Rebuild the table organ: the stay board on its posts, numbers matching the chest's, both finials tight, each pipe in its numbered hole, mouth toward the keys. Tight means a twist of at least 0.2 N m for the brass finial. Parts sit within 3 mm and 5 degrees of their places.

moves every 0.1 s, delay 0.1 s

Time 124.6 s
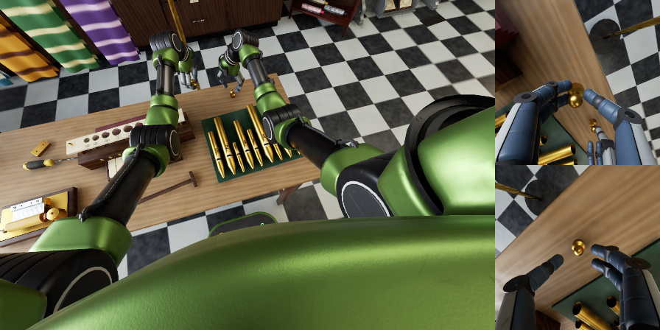C568 R480671417500600500595500470039t500471645i512527647m488527647e524619329 L439661413500600500530500596016t500517644i512484646m488483646e438612309 E484568

R499518499i500497499m500497499
R499525498501500501500i500497500m500497500
R499526498t500503499i500497499m500497499
R500521497t500508498i500494499m500494499
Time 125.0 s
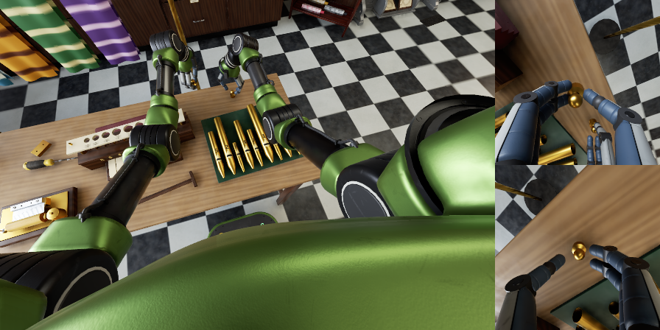C568 R480676417500600500595500470034t500474645i512525646m488525646e524619329 L439661413500600500530500596016t500517644i512484646m488483646e438612309 E484568

R500514498t500500501i500500501m500500501
Rt500498501i500502501m500502501
hold
hold
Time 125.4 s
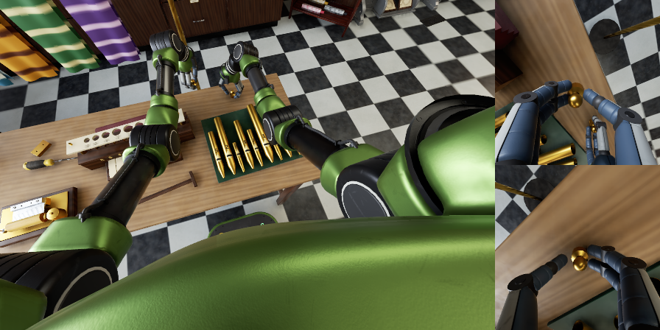C568 R480682417499600500595501470030t500476645i512523647m488523647e525620329 L439661413500600500530500596016t500517644i512484646m488483646e438612309 E484568

Rt500504500i500495500m500495500
Rt500512500i500488500m500488500
Rt500509500i500492500m500492500
Rt500502499i500498499m500498499
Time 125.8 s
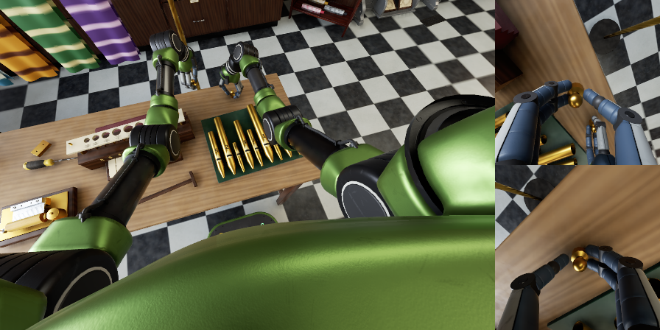C568 R480682417499600501595501470019t500482646i512518647m488518647e525620329 L439661413500600500530500596016t500517644i512484646m488483646e438612309 E484568

Rt500507497i500494497m500494497
Rt500512495i500490496m500490496
R501499499
Ri500490497
